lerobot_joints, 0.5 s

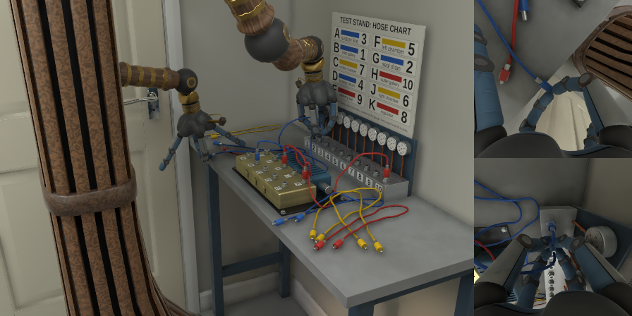R joints -20 33 -33 54 10 -78 92, 664 149 930, 15 -2 -99, 70 -71 12, 8, tips 0 -14 178, 13 0 179, 0 13 178, -15 1 178. L joints 9 -34 4 109 6 -67 70, 295 297 839, 16 -2 -99, -11 -99 0, 3, tips 0 11 163, 146 0 158, 0 -12 164, -145 0 159. Torso joints 678. Camera -202 -1204 1485, 35 86 -38, 92 -39 -3
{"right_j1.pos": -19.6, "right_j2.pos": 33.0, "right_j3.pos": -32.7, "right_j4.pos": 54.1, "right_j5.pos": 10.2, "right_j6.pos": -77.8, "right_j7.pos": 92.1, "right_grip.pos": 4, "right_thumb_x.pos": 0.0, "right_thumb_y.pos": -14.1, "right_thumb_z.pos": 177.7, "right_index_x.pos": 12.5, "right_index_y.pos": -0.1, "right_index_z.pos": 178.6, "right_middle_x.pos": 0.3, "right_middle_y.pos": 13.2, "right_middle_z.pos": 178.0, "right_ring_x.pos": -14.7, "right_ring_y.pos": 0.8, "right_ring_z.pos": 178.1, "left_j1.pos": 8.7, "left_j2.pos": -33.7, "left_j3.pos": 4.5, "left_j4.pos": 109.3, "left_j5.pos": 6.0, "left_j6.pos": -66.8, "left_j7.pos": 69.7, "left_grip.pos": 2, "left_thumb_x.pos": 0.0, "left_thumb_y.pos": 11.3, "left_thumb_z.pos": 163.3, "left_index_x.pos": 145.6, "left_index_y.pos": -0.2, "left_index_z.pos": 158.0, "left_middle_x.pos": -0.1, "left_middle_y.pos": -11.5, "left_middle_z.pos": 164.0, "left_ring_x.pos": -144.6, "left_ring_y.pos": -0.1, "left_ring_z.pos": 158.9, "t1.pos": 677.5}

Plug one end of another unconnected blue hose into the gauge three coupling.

{"right_j1.pos": -19.7, "right_j2.pos": 33.0, "right_j3.pos": -32.7, "right_j4.pos": 53.1, "right_j5.pos": 10.1, "right_j6.pos": -76.9, "right_j7.pos": 92.1, "right_grip.pos": 0, "right_thumb_x.pos": 0.0, "right_thumb_y.pos": 13.5, "right_thumb_z.pos": 158.0, "right_index_x.pos": -29.3, "right_index_y.pos": -0.3, "right_index_z.pos": 143.9, "right_middle_x.pos": 0.2, "right_middle_y.pos": -26.7, "right_middle_z.pos": 145.2, "right_ring_x.pos": 26.1, "right_ring_y.pos": 0.5, "right_ring_z.pos": 145.3, "left_j1.pos": 8.7, "left_j2.pos": -33.6, "left_j3.pos": 4.5, "left_j4.pos": 109.4, "left_j5.pos": 6.0, "left_j6.pos": -67.0, "left_j7.pos": 69.8, "left_grip.pos": 0, "left_thumb_x.pos": 0.0, "left_thumb_y.pos": 3.3, "left_thumb_z.pos": 156.3, "left_index_x.pos": 132.3, "left_index_y.pos": -0.2, "left_index_z.pos": 169.4, "left_middle_x.pos": -0.1, "left_middle_y.pos": 0.7, "left_middle_z.pos": 153.8, "left_ring_x.pos": -131.5, "left_ring_y.pos": -0.1, "left_ring_z.pos": 169.0, "t1.pos": 677.0}
